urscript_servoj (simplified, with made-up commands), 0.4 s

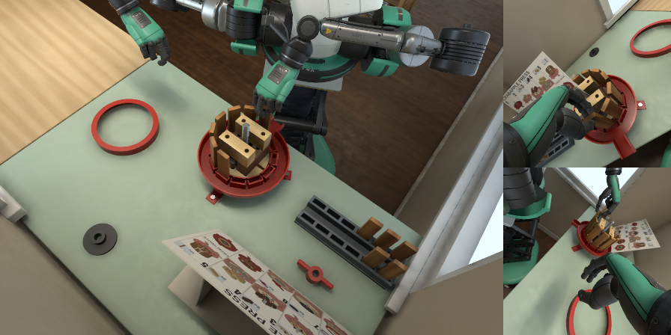R joints 128 119 -71 116 131 -106 -46, 271 -430 192, 0 0 -100, 51 86 0, 21, tips 15 28 124, 23 64 125, 6 65 126, -10 40 66, -22 39 60. L joints 145 19 -90 113 95 -72 66, 398 -105 200, 0 3 -100, -84 54 1, 7, tips 15 -34 124, 23 -57 125, 7 -56 125, -10 -43 56, -22 -42 51. Torso joints 131. Base. Camera 975 -90 895, -50 -3 -87, -16 99 6
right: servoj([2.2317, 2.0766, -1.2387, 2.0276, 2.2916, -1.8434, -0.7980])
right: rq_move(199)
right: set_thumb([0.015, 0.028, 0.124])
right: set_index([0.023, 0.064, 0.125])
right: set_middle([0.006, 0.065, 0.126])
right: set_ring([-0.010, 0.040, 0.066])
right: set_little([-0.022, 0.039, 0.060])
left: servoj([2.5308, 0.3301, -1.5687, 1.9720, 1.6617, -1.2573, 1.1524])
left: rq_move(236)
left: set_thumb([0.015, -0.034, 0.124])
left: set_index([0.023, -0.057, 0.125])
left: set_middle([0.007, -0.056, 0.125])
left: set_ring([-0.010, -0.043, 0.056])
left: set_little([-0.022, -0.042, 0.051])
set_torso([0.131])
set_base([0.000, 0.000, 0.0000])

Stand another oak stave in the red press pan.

right: set_thumb([0.015, 0.029, 0.124])
right: set_index([0.024, 0.065, 0.126])
right: set_little([-0.021, 0.039, 0.060])
left: servoj([2.5257, 0.3346, -1.5738, 1.9825, 1.6520, -1.2516, 1.1602])
left: rq_move(255)
left: set_thumb([0.015, -0.049, 0.119])
left: set_index([0.023, -0.052, 0.124])
left: set_middle([0.006, -0.047, 0.122])
